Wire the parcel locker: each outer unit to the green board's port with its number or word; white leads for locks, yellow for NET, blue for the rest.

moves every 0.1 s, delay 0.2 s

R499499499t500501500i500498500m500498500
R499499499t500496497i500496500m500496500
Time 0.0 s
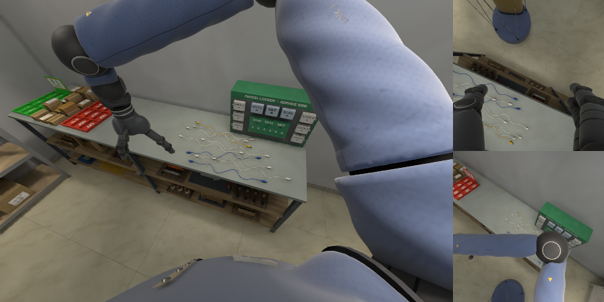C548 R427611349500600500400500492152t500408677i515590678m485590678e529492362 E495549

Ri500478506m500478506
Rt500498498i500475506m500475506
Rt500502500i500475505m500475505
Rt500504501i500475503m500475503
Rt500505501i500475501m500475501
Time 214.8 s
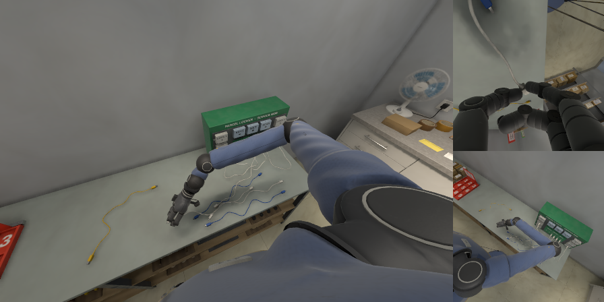C547 R430692313446574461518464408000t500478668i515503671m485475619e576606382 E476547

R456469483500501503500
R457466485500502504500
R458464486501503506500
R460462489501503507500
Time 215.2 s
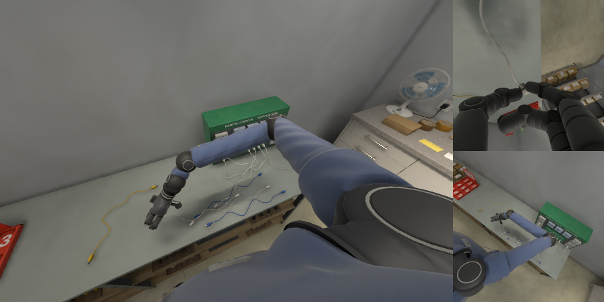C547 R414680307444573461518465408000t500478668i515503671m485475619e562605384 E476547

R463459492500504508500
R466457496501504508500e483492502
R469455498501505508500e485490503
R471452502501505509500e488489503
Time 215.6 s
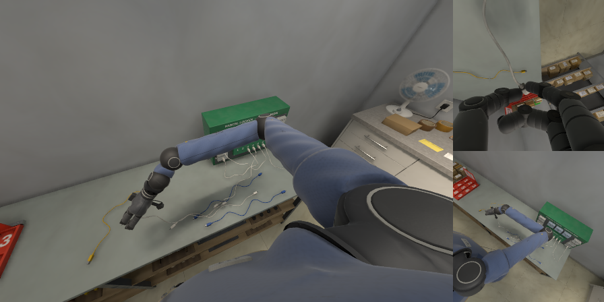C547 R397664303435567464517467407000t500478668i515503671m485475619e550604385 E476547

R475452504501505509500
R479450508502506508500
R482449511502506508500
R485448513502506509500e502484505
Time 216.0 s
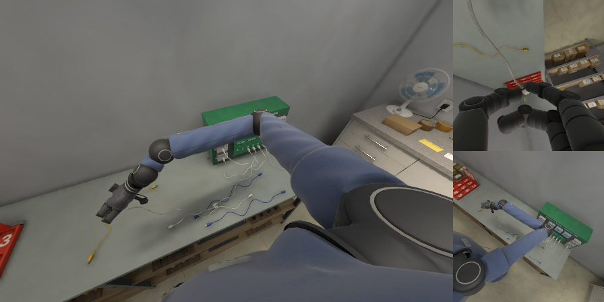C547 R386644305425559471514470405000t500478668i515503671m485475619e544599386 E476547

R488449515502506509500
R491449518502507508500
R493449519502507508500
R495448520503508508500
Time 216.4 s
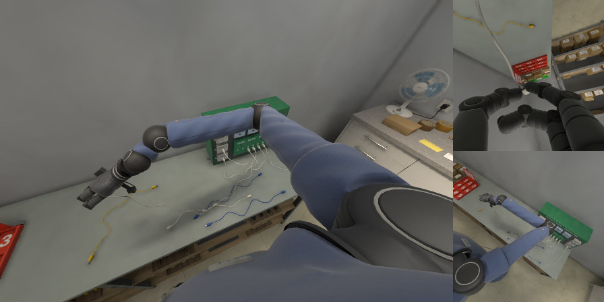C547 R379620313416550481507475403000t500478668i515503671m485475619e543590389 E476547

R497450522503508508500e511483506
R500452523502508508500e514481506
R504454525502508507500e517484505
R511459529502509506500e523488504
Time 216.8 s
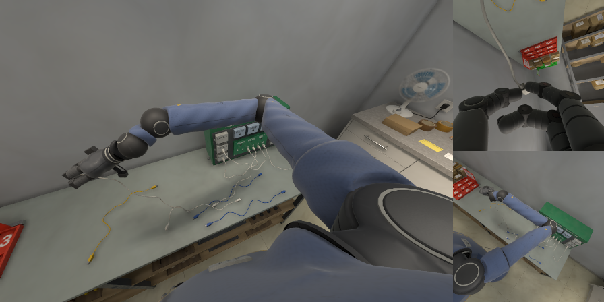C547 R378599323409541492499479402000t500478668i515503671m485475619e546582392 E476547

R517466531502509506500e530490503
R525479532502510504500
R531489532501510503500
R536503529500510501500
